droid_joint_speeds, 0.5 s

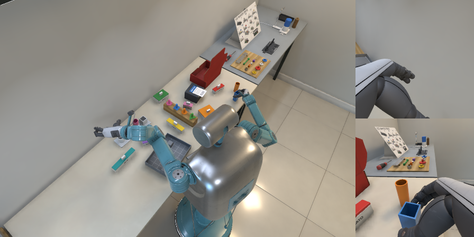R joints -12 41 40 114 23 -63 90, 433 -615 69, 71 7 -70, 10 -99 0, 50, tips 15 14 125, 21 80 125, 4 80 125. L joints 87 -14 23 130 -52 -115 29, 477 379 426, 84 -14 -53, -17 -99 0, 96, tips 15 12 123, 21 -106 124, 4 -106 125. Torso joints 266. Base. Camera -258 552 1381, 47 -39 -79, -61 -79 3

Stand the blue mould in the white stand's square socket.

[0.00, 0.00, 0.00, 0.00, 0.00, 0.00, 0.00, 0.65, 0.000, 0.016, 0.000, 0.000, -0.018, 0.000, 0.000, -0.020, 0.000, 0.00, 0.00, 0.00, 0.00, 0.00, 0.00, 0.00, 0.00, 0.000, 0.000, 0.000, 0.000, 0.000, 0.000, 0.000, 0.000, 0.000, 0.000, 0.000, 0.000, 0.000]
